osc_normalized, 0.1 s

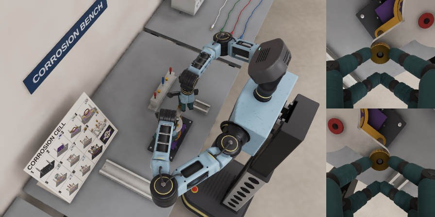R 348 20 1014, 0 0 -100, 68 -73 0, 19, tips 18 -18 130, 19 17 131, -19 4 126, -19 -5 126. L 329 230 1013, 1 1 -100, -50 -87 -1, 18, tips 19 17 130, 19 -18 131, -19 -5 126, -19 5 126. Base. Camera 49 750 2329, 25 -43 -87, -84 -54 3

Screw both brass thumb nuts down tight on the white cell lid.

[0.000, 0.000, 0.000, 0.000, 0.000, 0.000, 0.93, 0.000, 0.000, 0.000, 0.000, 0.000, 0.000, 0.000, 0.000, 0.000, 0.000, 0.000, 0.000, 0.005, 0.003, 0.000, -0.005, 0.005, -0.071, 0.94, 0.000, 0.000, 0.000, 0.000, 0.000, 0.000, 0.000, 0.000, 0.000, 0.000, 0.000, 0.000, 0.000, 0.000, 0.000]
